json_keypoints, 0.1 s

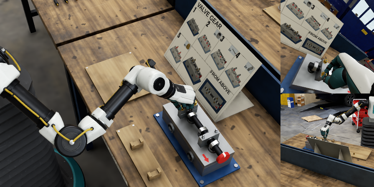R 502 -535 140, 8 -4 -100, 89 -45 9, 0, tips 16 36 124, 16 57 125, 6 44 70, -10 40 62, -21 40 56. Base. Camera -161 -1059 1197, 43 48 -76, 75 -66 0
{"arm": {"points": [492.5, -529.7, 259.1, 493.0, -530.1, 138.7, 510.8, -539.2, 140.4], "thumb": [15.7, 35.6, 123.7], "index": [15.9, 57.3, 125.2], "middle": [6.3, 43.8, 69.7], "ring": [-9.7, 40.2, 61.7], "little": [-20.9, 39.6, 55.8]}, "base": [0.0, 0.0, 0.000]}

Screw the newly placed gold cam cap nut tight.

{"arm": {"points": [493.7, -528.3, 259.3, 494.0, -528.6, 138.9, 510.2, -540.6, 140.7], "thumb": [18.4, 63.1, 111.2], "index": [21.2, 30.9, 111.6], "middle": [6.3, 43.8, 66.7], "ring": [-9.7, 40.2, 58.7], "little": [-20.9, 39.6, 54.3]}}
